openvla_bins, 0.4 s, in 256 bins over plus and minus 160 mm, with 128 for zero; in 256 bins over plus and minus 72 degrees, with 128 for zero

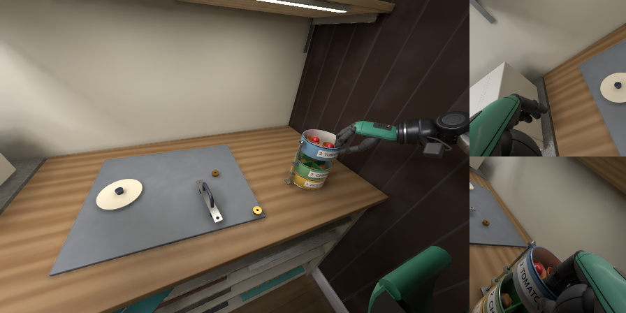R 345 -22 534, -33 54 78, -72 -68 17, 0, tips 16 41 123, 22 54 124, 5 52 124, -12 56 121, -28 51 109. L -445 31 167, -6 81 59, 52 53 -67, 96, tips 15 12 123, 21 -106 124, 4 -106 125, -13 -107 122, -28 -104 102. Base. Camera 461, 5 -80 -59

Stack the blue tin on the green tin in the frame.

128 129 129 128 128 128 1 127 128 128 128 127 127 128 128 128 128 128 128 128 128 128 128 128 128 128 128 128 255 128 128 128 128 128 128 128 128 128 128 128 128 128 128 128 128 128 128
